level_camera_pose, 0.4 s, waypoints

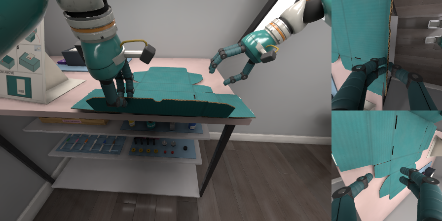R 183 166 407, -61 77 19, -78 -62 -1, 60, tips 0 -40 146, 12 37 147, -12 36 147. L -101 168 257, 0 96 27, -7 27 -96, 0, tips 0 7 145, 12 -7 146, -12 -7 146. Base. Head 0 38. Camera 1047, 0 62 79, 100 0 0
R546542352439577519422438499060t500500500i500500500m500500500 L475542314500596527493527404000t500500500i500500500m500500500 B500500500 E500500

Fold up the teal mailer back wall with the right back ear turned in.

R546548352439577518422438498046t500507500i500490500m500491500 L475536309499598521495521402000t500480488i500515493m500514493
